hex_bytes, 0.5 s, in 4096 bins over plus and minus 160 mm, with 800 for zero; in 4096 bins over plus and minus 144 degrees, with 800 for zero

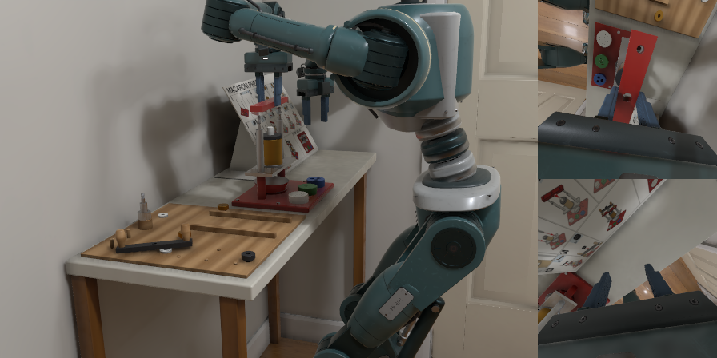R 130 303 1795, 0 100 0, 76 0 65, 59. L -5 208 1526, 0 100 0, -94 0 35, 32. Base. Camera 455, -1 26 97, 100 3 0

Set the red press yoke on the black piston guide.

800800800800800800767807807853800800800FFA800800800
